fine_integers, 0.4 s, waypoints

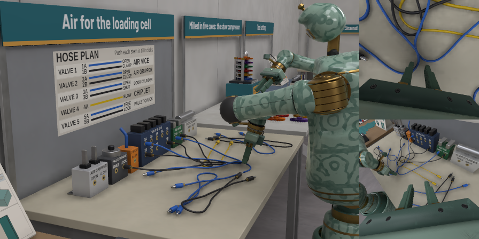R 433 -443 267, 44 62 -64, 81 -58 0, 28. L 406 -107 27, 26 3 -97, 10 -100 -1, 28. Base. Camera -22 1547 532, 39 -90 -20, -92 -40 0
43280,-44268,26700,-22603,-11592,-10509,2830,40615,-10707,2713,-30922,-1478,-4110,2796,0,0,0

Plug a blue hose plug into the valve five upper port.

43293,-44248,26704,-22604,-11595,-10509,2830,40547,-10708,3909,-30921,-1489,-4109,2796,-17,0,0
